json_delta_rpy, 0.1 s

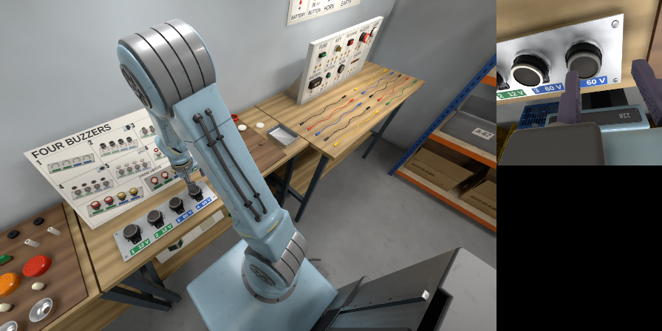R 451 33 882, -1 1 -100, 0 -100 -1, 50. Base. Camera -1 135 1467, 49 -41 -77, -65 -76 0

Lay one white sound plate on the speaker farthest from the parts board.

{"arm": {"position": {"x": 16.2, "y": -20.0, "z": -0.9}}}
